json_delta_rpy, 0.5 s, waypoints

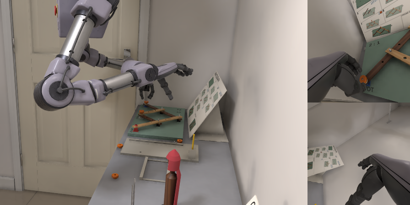R 351 -149 346, 70 8 -71, 60 48 64, 96, tips 15 -12 123, 26 105 124, 5 106 125, -16 106 122, -40 102 103. L 419 529 82, -1 1 -100, -98 -22 0, 31, tips 15 -24 124, 23 -70 126, 5 -70 125, -11 -40 66, -27 -37 59. Base. Camera -109 -1347 690, 28 91 -31, 96 -27 6

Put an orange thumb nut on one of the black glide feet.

{"right": {"position": {"x": -0.6, "y": -0.3, "z": -0.1}, "index": {"index_x": 0.0, "index_y": -0.1, "index_z": 0.0}, "middle": {"middle_x": 0.0, "middle_y": -0.1, "middle_z": 0.0}, "ring": {"ring_x": 0.0, "ring_y": -0.1, "ring_z": 0.0}}, "left": {"position": {"x": -71.4, "y": -67.0, "z": 37.2}, "rotation": {"roll": -0.4, "pitch": -0.1, "yaw": 12.1}, "grip": 0.33, "thumb": {"thumb_x": -0.1, "thumb_y": 0.0, "thumb_z": -0.1}, "index": {"index_x": -0.3, "index_y": 0.0, "index_z": 0.0}, "middle": {"middle_x": 0.0, "middle_y": 0.1, "middle_z": 0.0}, "ring": {"ring_x": -0.2, "ring_y": 0.0, "ring_z": 0.1}, "little": {"little_x": -0.3, "little_y": -0.1, "little_z": -0.6}}, "base": {"forward": 0.0, "left": -0.1, "turn_left": 0.0}}
